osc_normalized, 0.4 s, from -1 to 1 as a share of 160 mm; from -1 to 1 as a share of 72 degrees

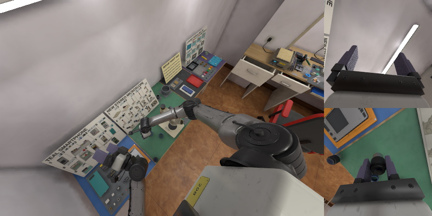R 442 -97 111, 1 27 -96, 95 -29 -7, 36. L 425 89 458, 94 31 16, -25 28 93, 94. Base. Camera 203 -47 971, 31 -34 -89, -74 -68 0

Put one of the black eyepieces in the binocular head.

[-0.390, 0.372, 0.471, 0.270, 0.000, -0.091, 0.53, 0.000, 0.000, 0.000, 0.000, 0.000, 0.000, -0.99, 0.000, 0.000, 0.000]
